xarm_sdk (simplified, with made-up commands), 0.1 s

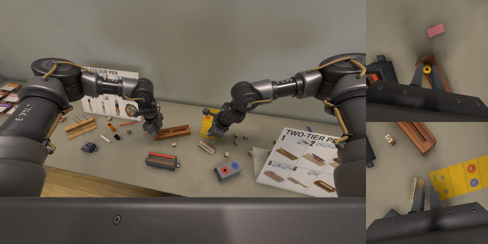R 460 -143 98, 15 23 -96, 96 -28 8, 14. L 488 151 62, 0 0 -100, 89 -46 0, 19. Base. Head 0 54. Camera 123 0 659, 59 0 -81, 0 -100 0
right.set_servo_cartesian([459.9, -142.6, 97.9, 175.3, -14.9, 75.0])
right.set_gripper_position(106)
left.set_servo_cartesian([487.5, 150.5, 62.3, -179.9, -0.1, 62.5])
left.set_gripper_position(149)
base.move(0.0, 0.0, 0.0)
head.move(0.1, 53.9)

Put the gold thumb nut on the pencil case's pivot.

right.set_servo_cartesian([459.9, -142.4, 97.9, 175.3, -14.9, 75.0])
left.set_servo_cartesian([487.6, 149.9, 58.4, -179.9, -0.1, 61.7])
left.set_gripper_position(0)
